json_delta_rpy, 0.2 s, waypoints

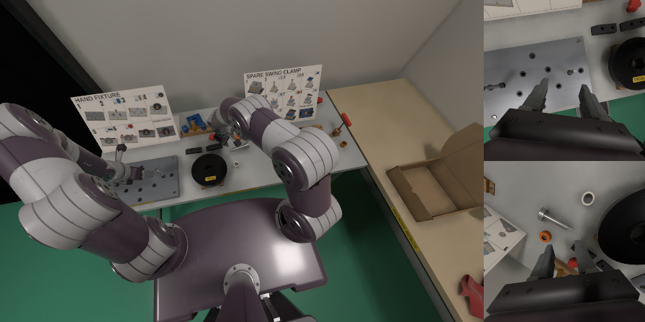R 506 -50 138, 23 -17 -96, -67 69 -28, 40. L 397 338 165, 36 -14 -92, -35 -94 0, 60. Base. Camera 5 -11 881, 45 -9 -89, -20 -98 0

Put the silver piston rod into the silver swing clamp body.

{"right": {"position": {"x": 3.8, "y": -11.2, "z": -9.9}, "rotation": {"roll": 1.8, "pitch": -2.5, "yaw": -20.0}}, "left": {"position": {"x": -0.1, "y": -0.1, "z": 0.0}}}
